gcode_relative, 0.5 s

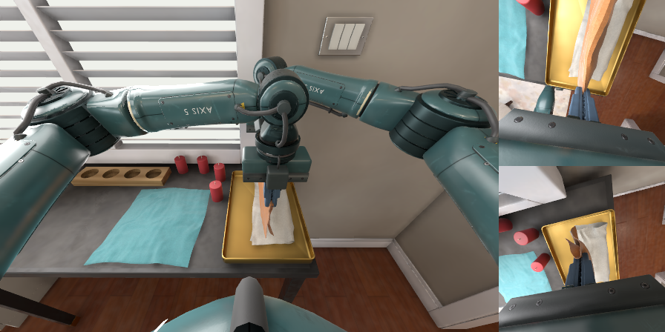R 538 -47 161, 0 0 -100, 0 -100 0, 2. L 348 -45 162, 1 -1 -100, -1 -100 1, 2. Base. Head 0 38. Camera 116 0 435, 79 0 -62, 0 -100 0

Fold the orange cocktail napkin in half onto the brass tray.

T1 G91 G1 X-0.1 Y-47.1 Z0.5 A-0.2 B0.1 C-0.2 S0.5
T2 G91 G1 X-0.1 Y-47.2 Z0.7 A0.1 B0.1 C0.0 S0.0
